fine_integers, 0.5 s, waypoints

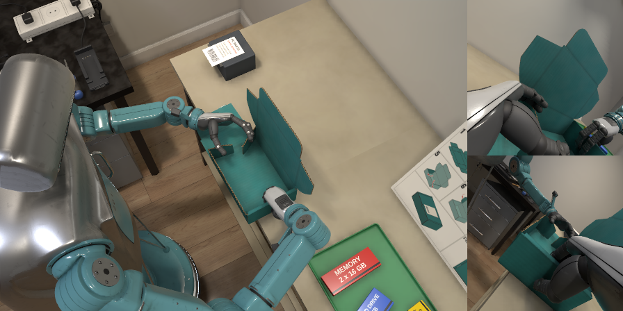R 499 -137 35, -1 23 -97, -3 97 23, 3, tips 15 37 123, 21 55 125, 4 56 124. L 491 60 78, 3 -100 -8, -99 -2 -11, 70, tips 19 -5 125, 21 -90 126, 5 -90 125. Base. Camera 267 -524 1209, 16 44 -89, 90 -44 -6
49927,-13728,3483,415,-31151,-3666,319,1519,3703,12271,2063,5466,12481,370,5578,12437,49104,5997,7792,12410,-13399,12683,6981,1850,-537,12453,2090,-9005,12569,543,-9029,12527,0,0,0

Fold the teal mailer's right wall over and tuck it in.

49969,-13988,3680,417,-30756,-6276,11,2013,7032,10557,1958,2896,11088,481,4707,11946,49072,6028,7406,12435,-13346,12642,7033,1516,-434,12426,2082,-8952,12565,370,-9013,12529,-7,-11,-1
